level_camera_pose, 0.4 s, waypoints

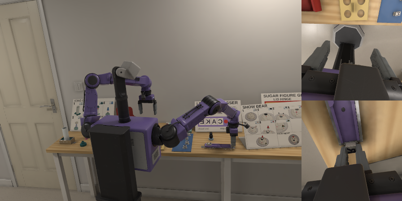R 490 802 1491, 0 100 0, 22 0 98, 21. L -69 541 1538, 0 100 0, 93 0 -38, 94. Base. Camera 837, -3 29 96, 100 9 0
R623700623500600500522500598021 L483635634500600500593500462094 B500500500

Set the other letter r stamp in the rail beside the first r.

R607701627500600500522500598000
